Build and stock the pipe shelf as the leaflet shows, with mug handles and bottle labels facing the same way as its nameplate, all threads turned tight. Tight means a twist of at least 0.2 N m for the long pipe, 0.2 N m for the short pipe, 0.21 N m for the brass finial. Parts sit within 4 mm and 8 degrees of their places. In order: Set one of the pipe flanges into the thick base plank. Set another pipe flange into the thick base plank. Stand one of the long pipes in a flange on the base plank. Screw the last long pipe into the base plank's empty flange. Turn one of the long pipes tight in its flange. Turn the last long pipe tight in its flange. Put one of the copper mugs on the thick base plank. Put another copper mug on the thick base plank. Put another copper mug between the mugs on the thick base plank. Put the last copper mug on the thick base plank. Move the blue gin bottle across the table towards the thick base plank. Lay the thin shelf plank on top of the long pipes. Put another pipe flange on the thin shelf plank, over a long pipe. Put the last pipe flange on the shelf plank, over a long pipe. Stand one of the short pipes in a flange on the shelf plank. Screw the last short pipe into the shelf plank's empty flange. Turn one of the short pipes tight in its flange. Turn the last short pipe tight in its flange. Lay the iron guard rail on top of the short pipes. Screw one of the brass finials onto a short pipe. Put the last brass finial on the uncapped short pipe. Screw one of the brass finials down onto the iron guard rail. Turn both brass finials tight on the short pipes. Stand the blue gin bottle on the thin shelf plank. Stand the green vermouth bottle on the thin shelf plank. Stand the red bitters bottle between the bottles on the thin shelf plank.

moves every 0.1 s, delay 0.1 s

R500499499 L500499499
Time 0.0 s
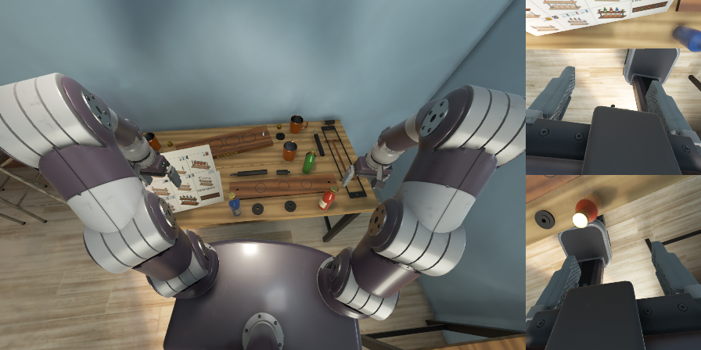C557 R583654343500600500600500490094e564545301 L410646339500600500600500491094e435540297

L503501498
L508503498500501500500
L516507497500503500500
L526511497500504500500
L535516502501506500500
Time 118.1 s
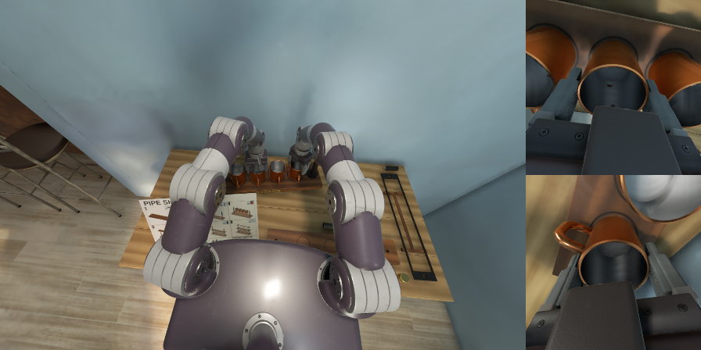C557 R538699392499600500434499575079e541599337 L489699387501600499600499508079e474592341

hold
R499499499
R499500499
R500501499
R500498499 L500499499500500500500
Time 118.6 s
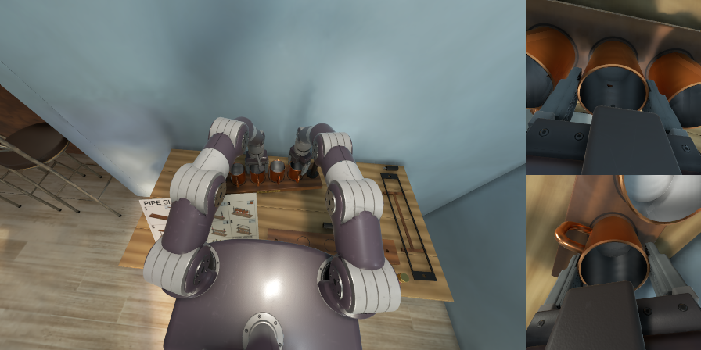C557 R537699393499600500434499575079e541600338 L489699388500600500600500508079e474592341

hold
hold
R500499498
hold
hold
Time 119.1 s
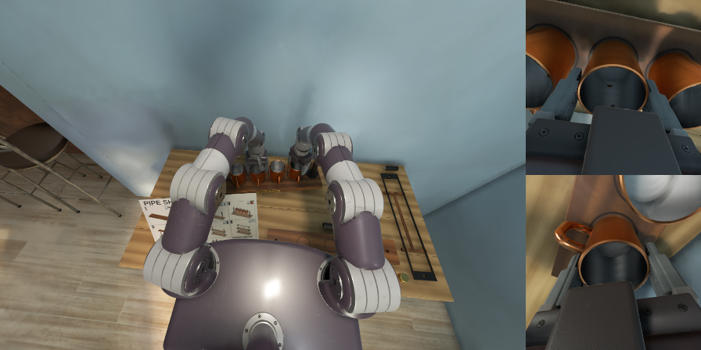C557 R537699393499600500434499575079e541600337 L489699388500600499600500508079e474592341

R500499499500500500510 L500499499500500500510
R500499499500500500505 L500499499500500500505
hold
hold
R500497499 L499496499
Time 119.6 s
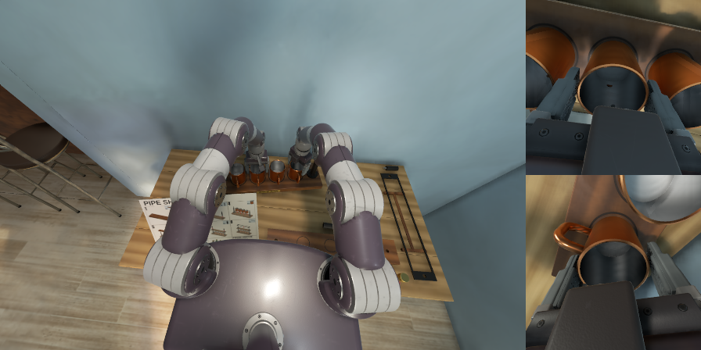C557 R537699393499600500434499575084e541600337 L489699388500600499600500508084e474592341

R500494499 L499491499
R500488498 L500482499
R499480498 L500470499
R499475499 L500463499
R500474499 L500461498
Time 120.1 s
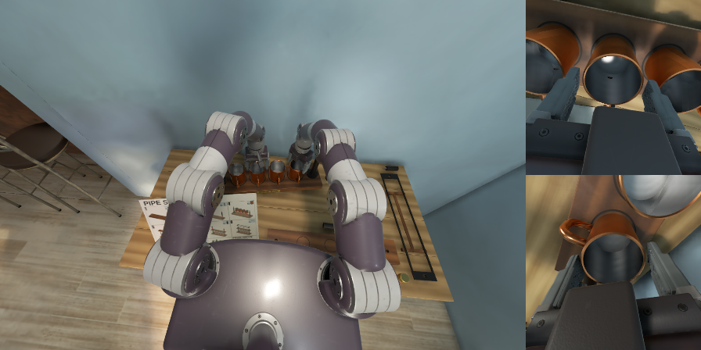C557 R537693392499600500434499575084e541596336 L489690388500600500600500508084e473586340

R500478499 L500467499500500500469
R500484499 L500477499
R500491499 L499487499
hold
hold
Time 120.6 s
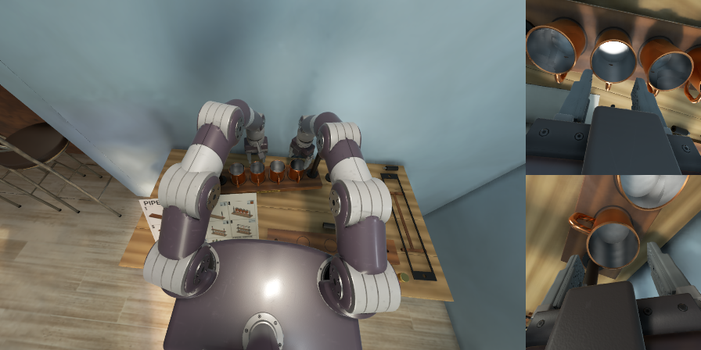C557 R537685393499600500434499575084e542589335 L489678388501600500600499508053e472577336

hold
hold
L500499499
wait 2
R500497499 L500497499
R500491499e500494501 L500491499e500494501
R500482499e500485501 L500482499e500485501
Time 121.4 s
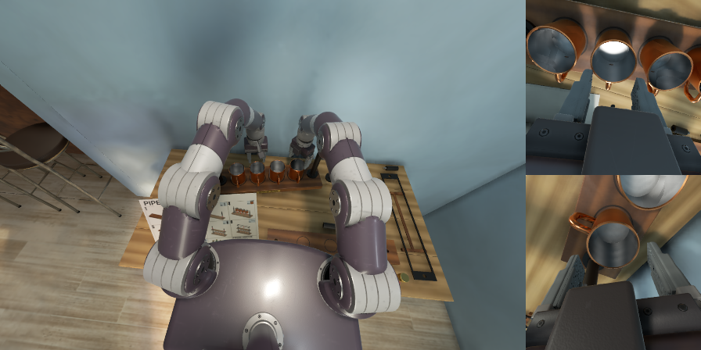C557 R537685393499600500434499575084e542589335 L489677388500600500600500508053e472576336

R499475499e500479501 L500475499e500479501
R499471498e500477500 L500471498e500476500
R500473498e500478500 L500474498e500478500
R500477499e501481501 L500478499e500481501
R500480499e500483502 L500480499e500482502
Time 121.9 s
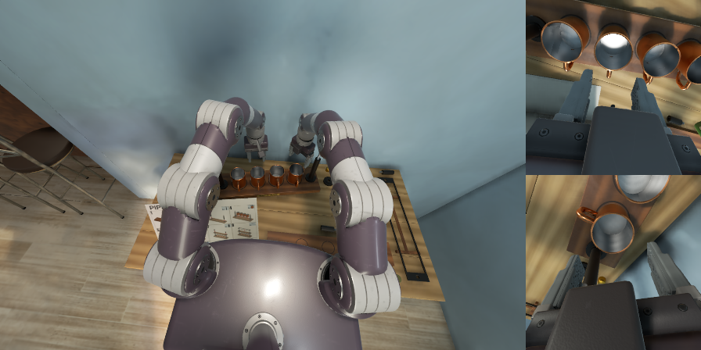C557 R537683393499600500434499575084e542589335 L489676388500600500600500508053e472576336

R500482499e500484502 L499481499e500482502
R500486498e500487502 L499485499e501486503
Re500494502
hold
hold
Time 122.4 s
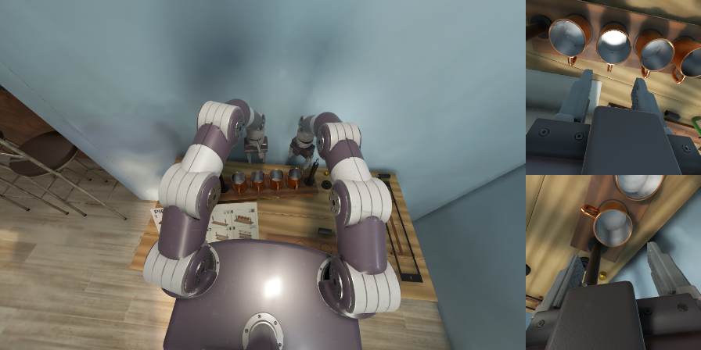C557 R537686393499600500434500575084e542589335 L489678388500600500600500508053e472577336

hold
hold
R500498499
B495496502
B487491505
B479484508
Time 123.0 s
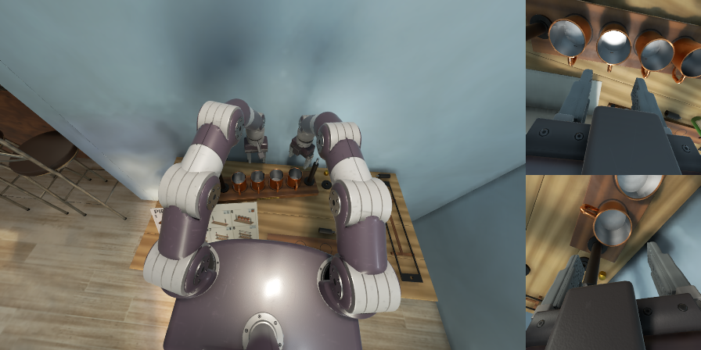C557 R538685392499600500434500575084e542589334 L489678387501600500600499508053e473576335

B472478511
B464473514
B457468517
B452463519
B448460521
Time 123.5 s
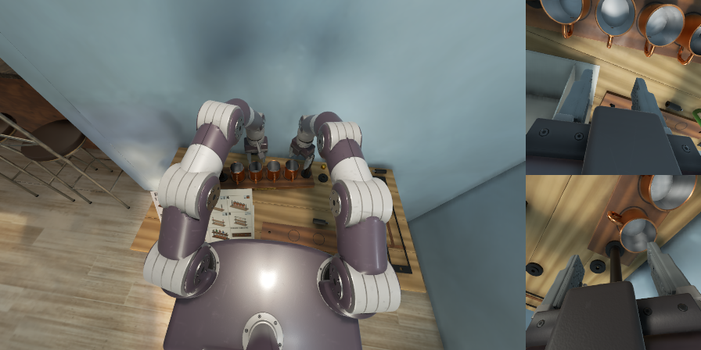C557 R538685392499600500434500575084e542588334 L489678387501600500600499508053e473576335

B445458522
B444457522
B445458522
B446459522
B448460521
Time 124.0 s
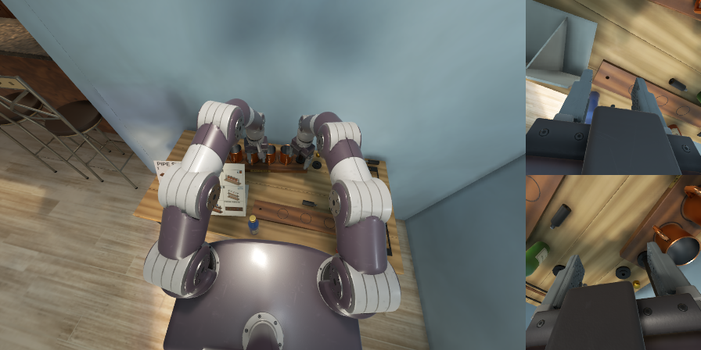C557 R537685393499600500434499575084e541589336 L489678388500600500600500508053e472576337

B452463519
B457467517
B463472514
B470478511
B478484509
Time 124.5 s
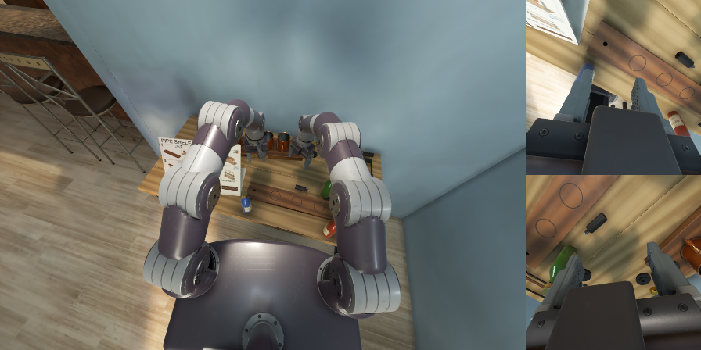C557 R537685394499600500434499575084e541589337 L488678389500600500600500508053e471577338

B486490506
hold
hold
hold
hold
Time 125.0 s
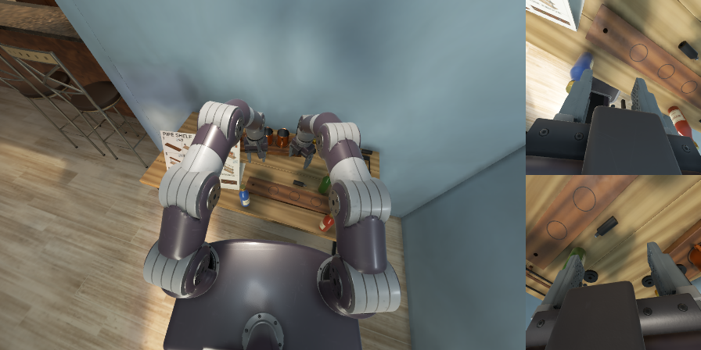C557 R537685393499600500434499575084e541590336 L488678388500600500600500508053e472577337

hold
R501499496 L500498496
R500502496500499500500 L498499495
R500507494500498500500 L496501494
R500516489500496500500 L492502489500499500500
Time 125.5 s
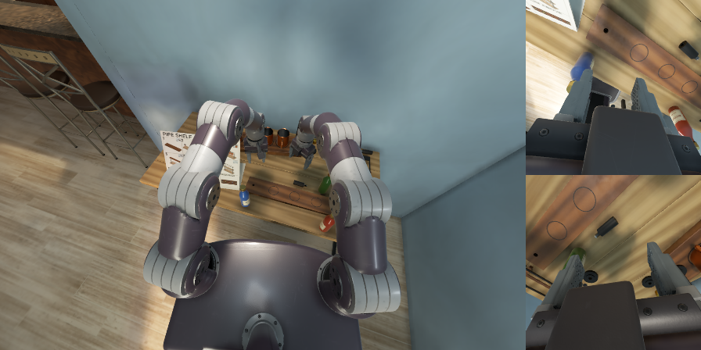C557 R537686392499600500434499575084e541589335 L488678387500600500600500508053e472576336

R501524483500494500500 L487503481
R502531478501492500500 L483504474500498500500
R502537473501490499493 L480505469500498500500
R502540472500490499500 L479505468500498500500
R502540473500490500500 L479506468500498501500
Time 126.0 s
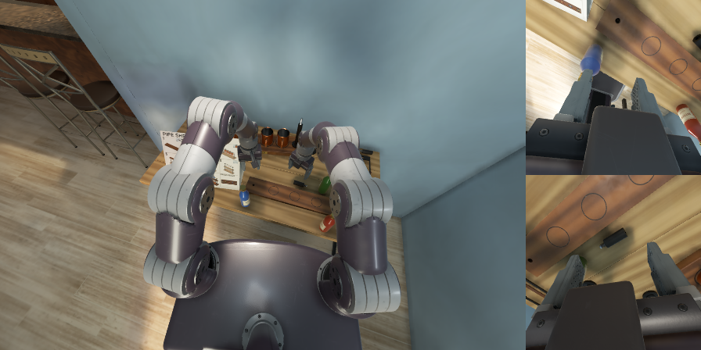C557 R538700383499600500425499566077e542593335 L481680377501600500599499510053e469570332

R502534477501491500500 L481505473500498501500
R501527480501493500500 L485504478
R501519486501495500500 L490502485
R501512490500497500500 L494501490
hold
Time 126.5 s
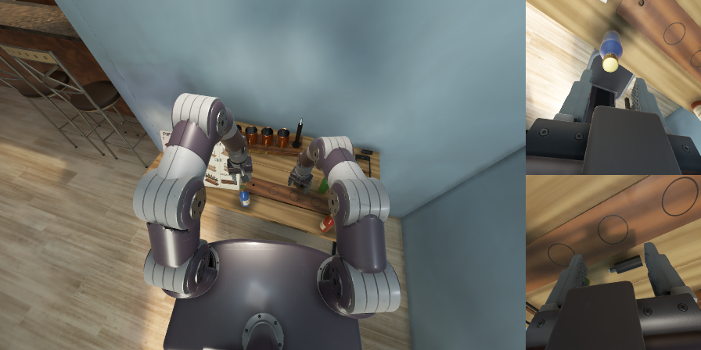C557 R539717373500600500416500555077e542601335 L473683365500600501599500513053e465566329

R500501498
L500499499
L500499498500499500500
hold
L500499499500500500500
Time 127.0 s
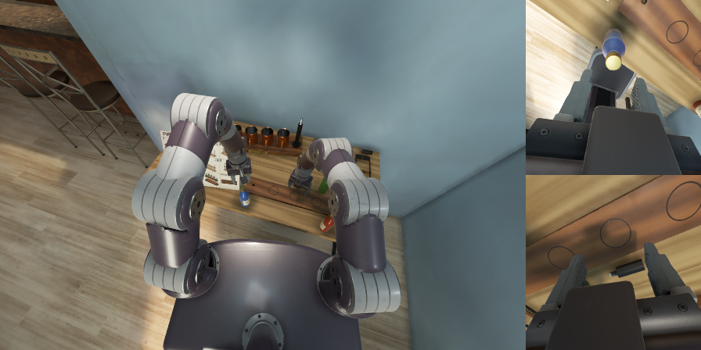C557 R539719372500600500416500554077e542602335 L472683364500600500599500513053e464566328

L500500499
L500504499
L500509499
L500517499
L500525499500500500500
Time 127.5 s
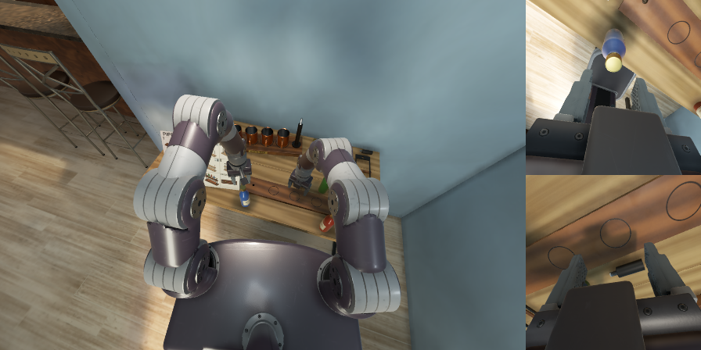C557 R539719372500600500416500554077e542602335 L472686364500600500599500513053e465567329

L500530498
L500530499
L500524499
L500517499
L500512498
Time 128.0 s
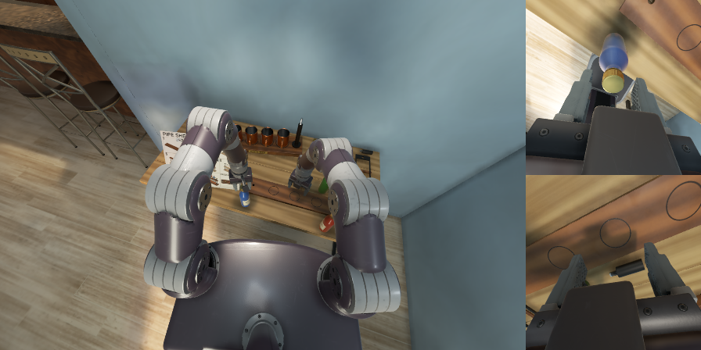C557 R539719372500600500416500554077e542602335 L472700363500600500599500513053e466579335

L500508498
L500504499
hold
hold
L500499499500500500463
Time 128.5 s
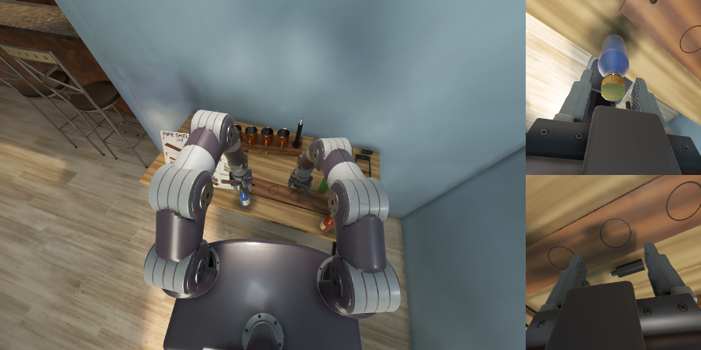C557 R539719372500600500416500554077e542602335 L472704363500600500599500513053e466582336

hold
hold
hold
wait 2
R500503499 L500494499
R499509500 L500487499
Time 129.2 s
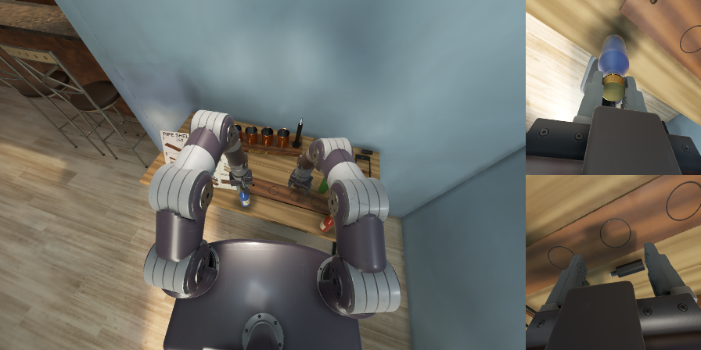C557 R539719372500600500416500554077e542602335 L472704363500600500599500513027e466582336

R499519500 L500476500
R498527501 L500469499
R498531500501499499500 L500473499
R499530500 L500482499
R499524500 L500490499
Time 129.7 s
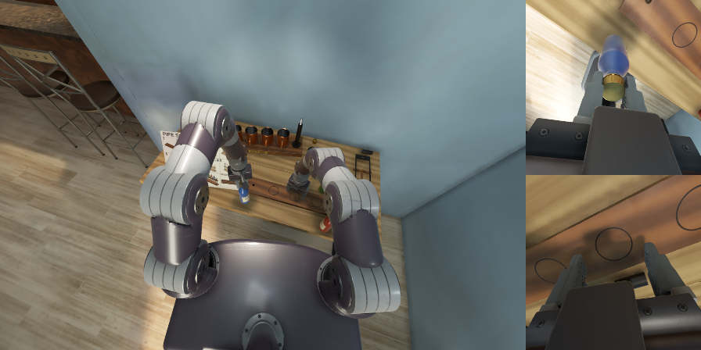C557 R539731372500600500415501553077e541613336 L472692363500600500599500513027e465573333

R500516500
R500510499
R500506499
R500503499
hold
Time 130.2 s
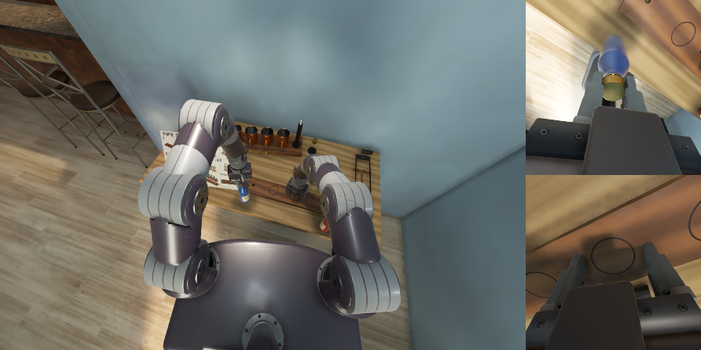C557 R539738373500600500415500553076e541622335 L472691363500600500599500513027e465572332

hold
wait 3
R500503499
R500504499
R500505498
R500506498
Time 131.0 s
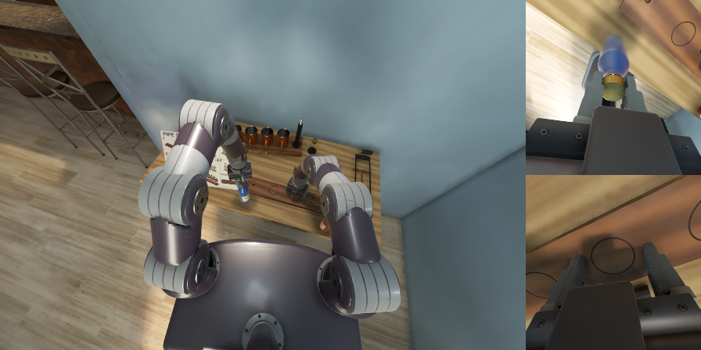C557 R539738373500600501415500553076e541622336 L472691364500600500599500513027e465572332

R500506497
R499506496
R498506494500499500500
R497506492
R496506490499498500500
R496506488
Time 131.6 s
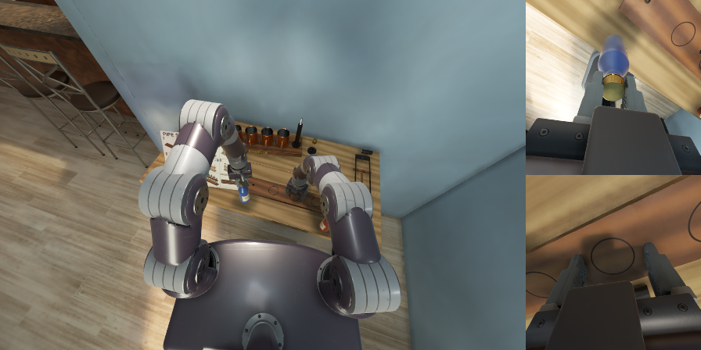C557 R538738373500600501415500552077e541622336 L472691364500600500599500513027e465572332

R496506489500499500500
R497506489500499500500
R497506489499498500500
R497506490499498500500
R497506488
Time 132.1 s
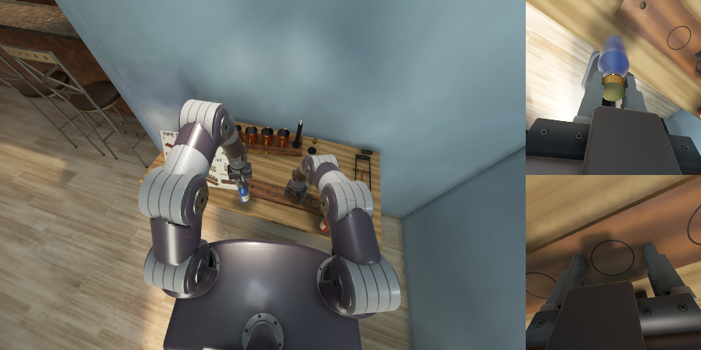C557 R537738370501600501413500549076e540620335 L472691364500600500599500513027e465572332

R497506488499499500500
R497506488499498500500
R497507489
R497507488499498500500
R496507487
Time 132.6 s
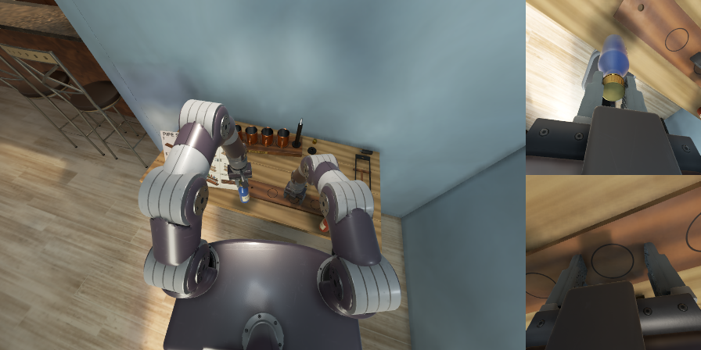C557 R535738368501600501412500547076e539619335 L472691364500600500599500513027e465572332

R496507487499499500500
R497507487499498500500
R498506490
R497507488499498500500
R497507488
